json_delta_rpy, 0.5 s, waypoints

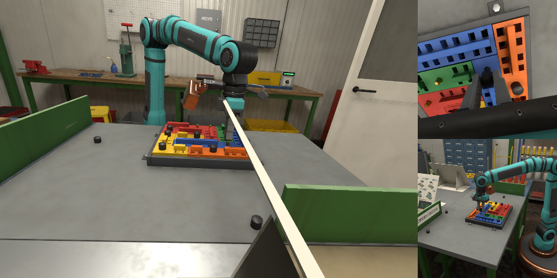R 635 138 77, 0 0 -100, 93 -37 0, 21. Camera 1130 -166 303, -83 40 -39, 40 91 7

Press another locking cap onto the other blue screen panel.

{"arm": {"position": {"x": 0.3, "y": -0.4, "z": -17.5}, "rotation": {"roll": 0.3, "pitch": 0.9, "yaw": -0.3}, "grip": 0.00}}
